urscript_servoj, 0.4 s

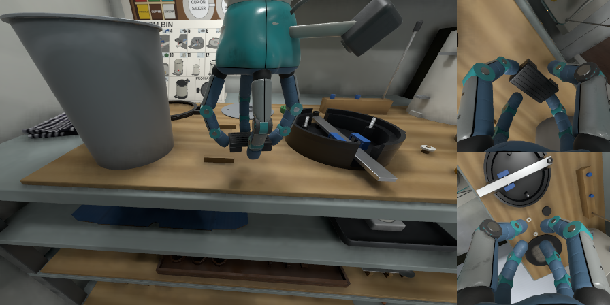R joints 137 76 -111 111 119 -79 122, 428 -266 283, 21 1 -98, 33 -94 7, 26, tips 0 -20 123, 20 0 124, 0 20 123, -20 0 123. L joints 108 23 -90 100 -76 71 -81, 357 -26 72, 0 0 -100, -100 -7 0, 47, tips 0 31 123, 31 0 123, 0 -30 123, -31 0 123. Torso joints 410. Base. Head 0 32. Camera 168 0 165, 85 0 -52, 0 -100 0
servoj([2.3944, 1.3333, -1.9344, 1.9330, 2.0746, -1.3718, 2.1325]) # right
rq_move(203) # right
set_thumb([0.000, -0.020, 0.123]) # right
set_index([0.020, 0.000, 0.124]) # right
set_middle([0.000, 0.020, 0.123]) # right
set_ring([-0.020, 0.000, 0.123]) # right
servoj([1.8770, 0.4064, -1.5793, 1.7538, -1.3332, 1.2417, -1.4113]) # left
rq_move(160) # left
set_thumb([0.000, 0.031, 0.123]) # left
set_index([0.031, 0.000, 0.123]) # left
set_middle([0.000, -0.030, 0.123]) # left
set_ring([-0.031, 0.000, 0.123]) # left
set_torso([0.410])
set_base([0.000, 0.000, 0.0000])
set_head([0.0003, 0.5503])

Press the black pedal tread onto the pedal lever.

servoj([2.3950, 1.3346, -1.9344, 1.9342, 2.0745, -1.3720, 2.1328]) # right
servoj([1.8774, 0.4060, -1.5791, 1.7542, -1.3332, 1.2418, -1.4104]) # left
rq_move(159) # left
set_index([0.023, 0.000, 0.121]) # left
set_ring([-0.024, 0.000, 0.121]) # left
set_base([-0.002, -0.001, 0.0217])
